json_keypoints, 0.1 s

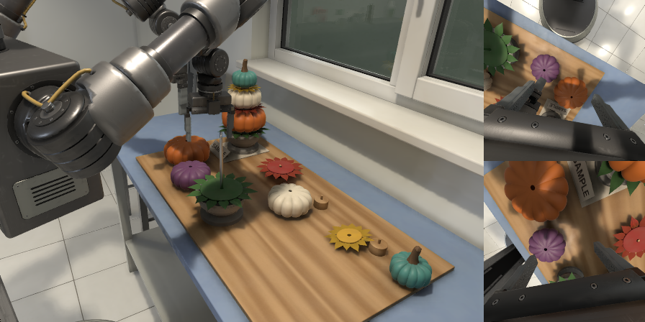R 515 -61 151, -4 2 -100, 89 -45 -4, 109. L 447 23 239, -3 1 -100, 5 100 1, 110. Base. Camera -135 -777 583, 65 59 -47, 68 -74 2
{"right": {"points": [519.4, -63.4, 271.1, 457.5, -32.4, 153.9, 572.0, -90.4, 148.5]}, "left": {"points": [451.3, 21.8, 358.7, 450.7, 88.2, 239.5, 443.7, -41.6, 238.1]}, "base": [0.0, 0.0, 0.000]}

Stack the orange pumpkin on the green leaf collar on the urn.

{"right": {"points": [509.5, -62.8, 268.4, 451.9, -33.3, 148.3, 568.9, -90.0, 148.6]}, "left": {"points": [440.9, 33.2, 367.8, 440.1, 98.2, 247.8, 440.8, -31.8, 247.8]}}
